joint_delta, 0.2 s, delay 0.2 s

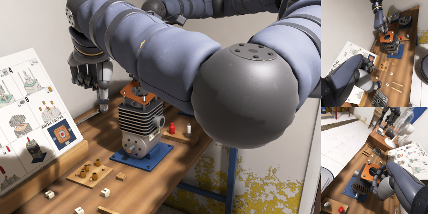R joints 71 45 -77 109 92 -57 -14, 463 -63 1010, -10 6 -99, 27 96 3, 0, tips 18 39 107, 20 49 107, 7 45 63, -10 42 56, -22 42 51. L joints 83 74 -77 117 102 -61 -18, 459 243 1095, 0 0 -100, -52 86 0, 25, tips 15 -19 125, 15 -74 126, 6 -43 74, -10 -40 66, -22 -39 60. Torso joints 755. Base. Camera 176 841 1380, 24 -88 -42, -97 -25 -1

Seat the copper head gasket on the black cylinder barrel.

R510502506510498494523513t499487500i498520501m500499508r500498507l500498506 L500500500501500500501499t500501500m500500500r500500500l500500500 B500500500
